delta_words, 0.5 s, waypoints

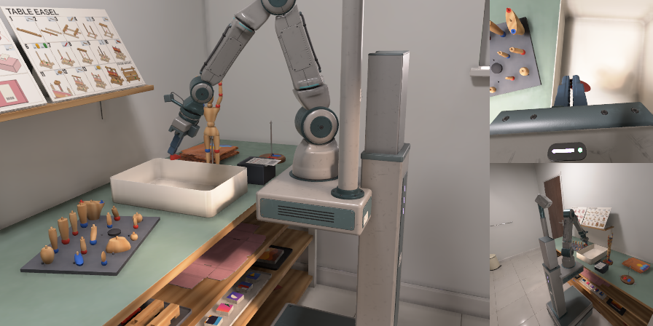R -244 369 1480, -48 87 13, 28 0 96, 4. Base. Camera 564, -1 27 96, 100 3 0

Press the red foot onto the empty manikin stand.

R right 121 down 2 away 154 cw 29 close 4 B500500500
